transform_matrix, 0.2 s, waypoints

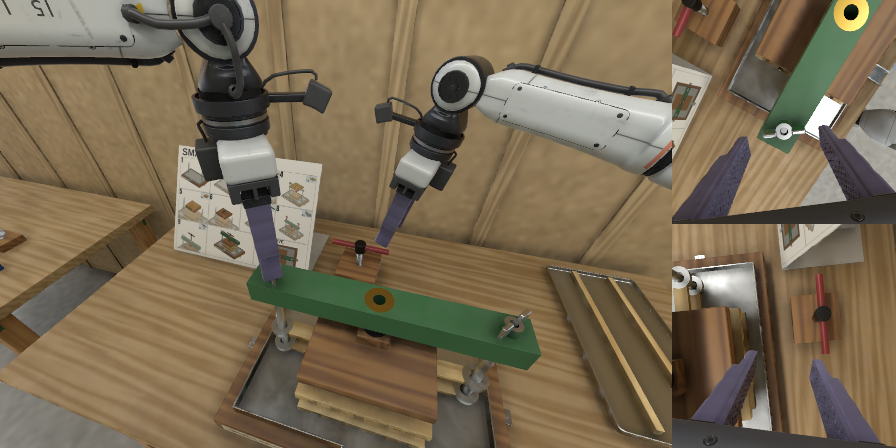R 555 -102 974, 9 21 -97, 86 -51 -3, 60. L 435 100 1036, 0 0 -100, -93 -37 1, 78. Base. Head 0 38. Camera 156 0 1297, 79 0 -61, 0 -100 0
right matrix: 0.501 0.861 0.087 0.555 0.835 -0.507 0.213 -0.102 0.228 -0.034 -0.973 0.974; gripper: 0.060
left matrix: 0.373 -0.928 -0.005 0.435 -0.928 -0.372 -0.005 0.100 0.003 0.006 -1.000 1.036; gripper: 0.078
base: 0.000 0.000 0.000
head: 0.002 0.662

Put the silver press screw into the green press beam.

right matrix: 0.418 0.903 0.100 0.590 0.866 -0.429 0.255 -0.084 0.274 -0.020 -0.962 0.939
left matrix: 0.373 -0.928 -0.005 0.435 -0.928 -0.372 -0.006 0.099 0.004 0.007 -1.000 1.036
